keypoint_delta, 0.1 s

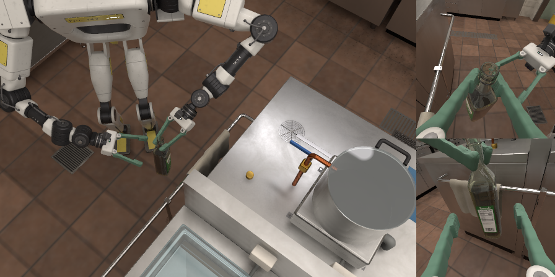R -243 1528 741, 95 31 -11, -11 -1 -99, 106. L -160 1444 729, -65 47 -59, -68 -1 74, 23. Camera 2390, 2 88 47, 100 -2 0

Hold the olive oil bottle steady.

R508502501501500493500500502 L500498501516501482485500516
